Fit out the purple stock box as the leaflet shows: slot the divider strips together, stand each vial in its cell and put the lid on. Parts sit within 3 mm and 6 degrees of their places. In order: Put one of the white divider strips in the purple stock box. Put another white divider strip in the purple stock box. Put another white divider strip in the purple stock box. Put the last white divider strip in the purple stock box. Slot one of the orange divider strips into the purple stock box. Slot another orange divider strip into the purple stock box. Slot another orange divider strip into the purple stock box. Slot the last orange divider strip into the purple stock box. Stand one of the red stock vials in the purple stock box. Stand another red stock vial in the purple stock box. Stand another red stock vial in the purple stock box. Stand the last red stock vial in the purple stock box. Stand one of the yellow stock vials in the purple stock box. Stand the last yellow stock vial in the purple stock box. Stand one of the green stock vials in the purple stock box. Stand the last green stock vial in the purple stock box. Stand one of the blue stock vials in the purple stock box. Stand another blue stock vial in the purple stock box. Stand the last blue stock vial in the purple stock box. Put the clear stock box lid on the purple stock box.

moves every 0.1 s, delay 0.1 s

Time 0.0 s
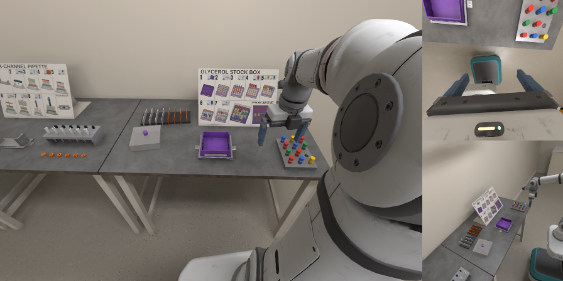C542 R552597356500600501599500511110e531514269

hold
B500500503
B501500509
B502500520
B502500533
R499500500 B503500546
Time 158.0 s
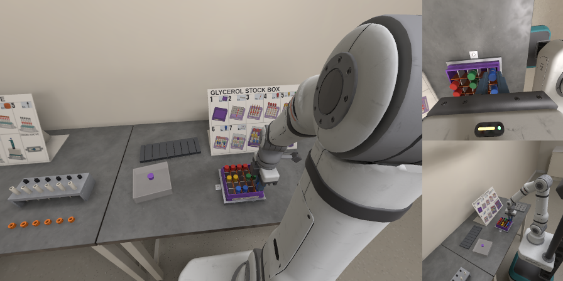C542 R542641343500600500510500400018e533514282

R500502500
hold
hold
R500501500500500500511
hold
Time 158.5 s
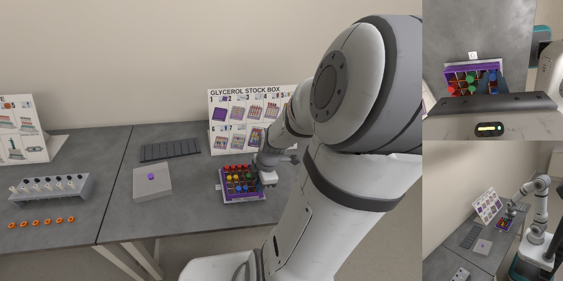C542 R542643344500600500510500400018e533515284

hold
hold
R496492501
R488478502
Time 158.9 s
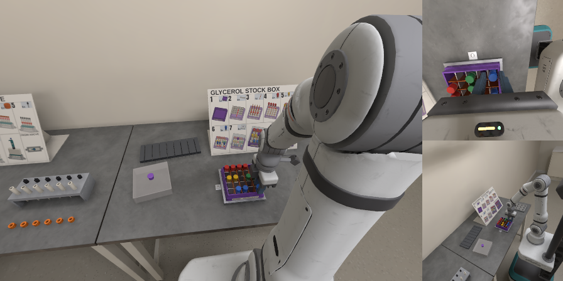C542 R542644343500600500510500400029e533515284

R474475503500499500507
R459484505500498500500
R449495508499497500500
R445499508499497500500
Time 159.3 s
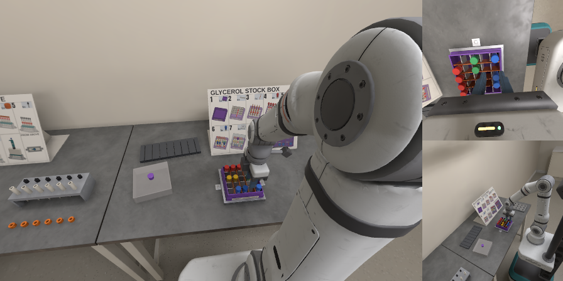C542 R531635345500600500511500401031e531514277

R445500507500497501500
R445501507500498501500
R445501507500498501500
R445501507500497501500
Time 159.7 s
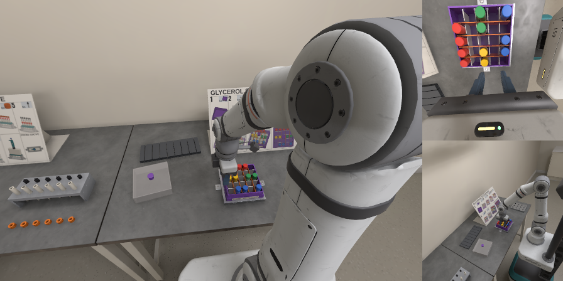C542 R508635349501600500515500401036e527515283

R445501507500497501500
R445501508500497500500
R445501508500498500500
R445501507500498501500
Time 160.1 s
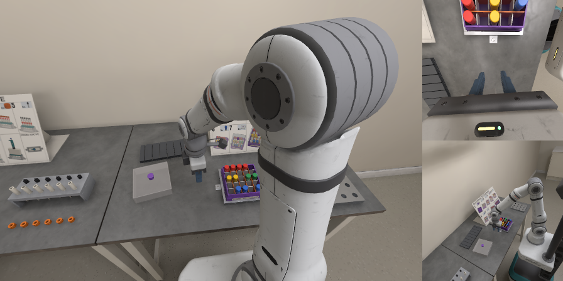C542 R484635352501600500519500402036e518517291

R445501507500497501500
R445501508500497501500
R447501507500497501500
R450501507
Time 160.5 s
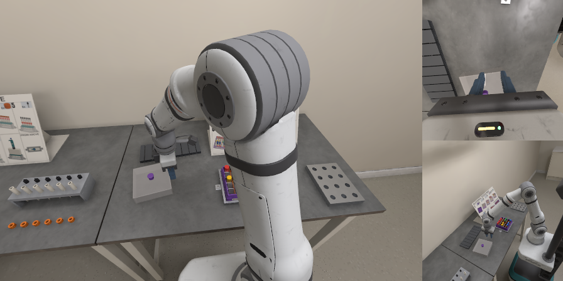C542 R460635356501600500523500403036e507521298

R458504506500498501500
R469509504500497501500
R482508502
R493504501500499500500
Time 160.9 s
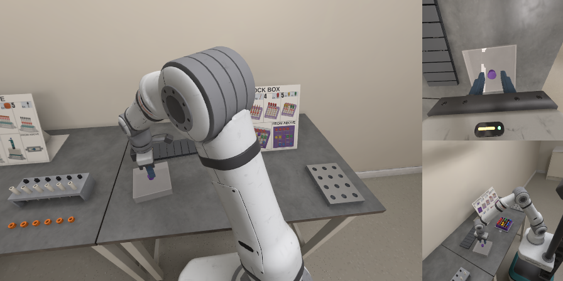C542 R442637358500600500527500404036e496527304

hold
hold
R500505499
R500511498
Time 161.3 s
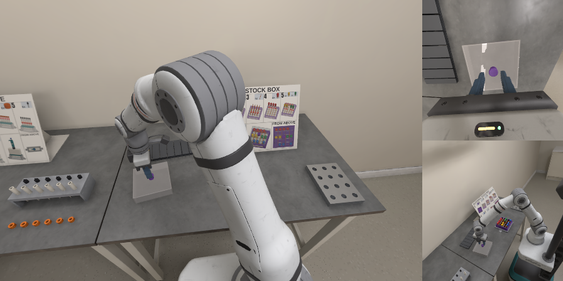C542 R440638358500600500528500404036e494528305

R500515498
R500515499500500500479
R500510500
R500504500
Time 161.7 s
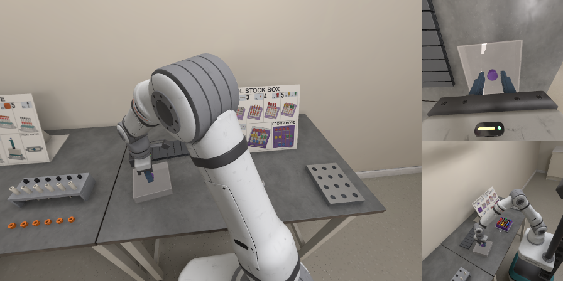C542 R440644358500600500528499404036e492529307

hold
hold
hold
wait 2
R500485500
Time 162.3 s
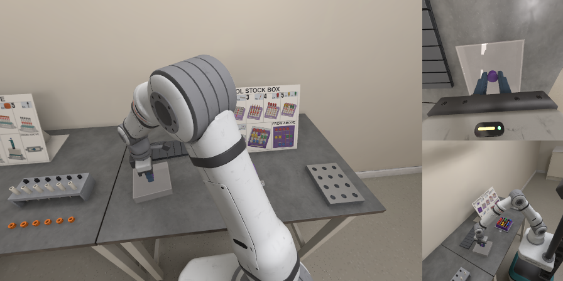C542 R440645358500600500528500404023e492530307

R501468500
R506456500
R514455500500502500500
R531468499
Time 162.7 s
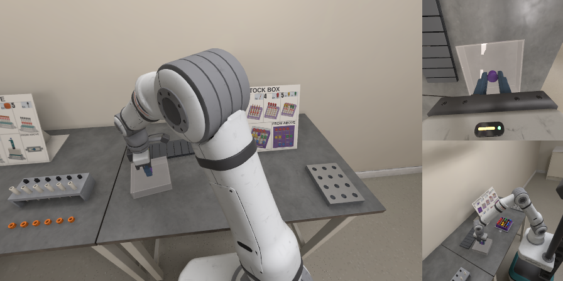C542 R441633358500600500528500404023e497526303

R546484499500503499500
R553494499499503499500
R554498499499503499500
R555500499500503499500
